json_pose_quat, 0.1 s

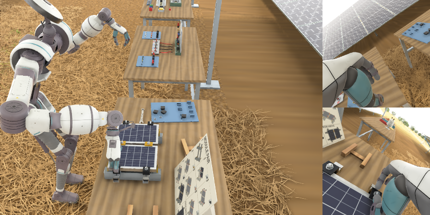R 574 -653 115, 0 0 -100, -1 -100 0, 6, tips 23 39 133, 29 77 136, 9 55 81. L 444 524 290, 1 0 -100, -100 0 -1, 40, tips 21 -28 153, 33 -89 155, 9 -88 155. Base. Camera 807 -1739 1232, -1 83 -56, 100 3 2
{"right": {"position": [0.574, -0.653, 0.115], "rotation": [0.000, -1.000, 0.006, 0.001], "gripper": 0.006, "thumb": [0.023, 0.039, 0.133], "index": [0.029, 0.077, 0.136], "middle": [0.009, 0.055, 0.081]}, "left": {"position": [0.444, 0.524, 0.290], "rotation": [0.003, -0.706, 0.708, 0.000], "gripper": 0.040, "thumb": [0.021, -0.028, 0.153], "index": [0.033, -0.089, 0.155], "middle": [0.009, -0.088, 0.155]}, "base": [0.000, 0.000, 0.000]}

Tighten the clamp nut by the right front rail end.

{"right": {"position": [0.574, -0.655, 0.115], "rotation": [0.001, -0.984, -0.181, -0.003], "gripper": 0.017, "thumb": [0.024, 0.032, 0.133], "index": [0.026, 0.084, 0.135], "middle": [0.009, 0.055, 0.088]}, "left": {"position": [0.445, 0.524, 0.290], "rotation": [0.004, -0.706, 0.708, 0.001]}}
